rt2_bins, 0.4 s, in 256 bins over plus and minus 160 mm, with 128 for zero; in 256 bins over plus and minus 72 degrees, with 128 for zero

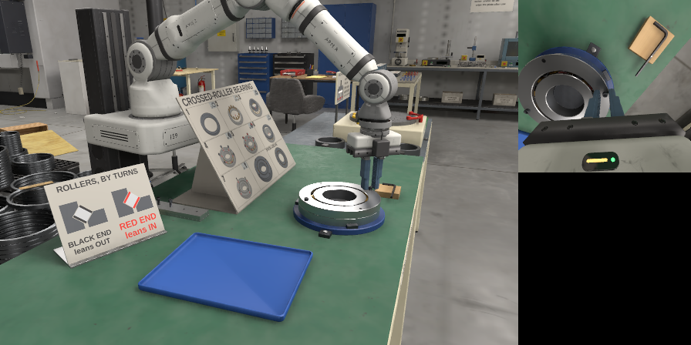R 723 46 66, 0 0 -100, 69 72 0, 15. Base. Camera 1012 -834 389, -54 78 -31, 83 56 -1

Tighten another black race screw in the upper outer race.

0 128 128 128 128 128 129 254 128 128 128
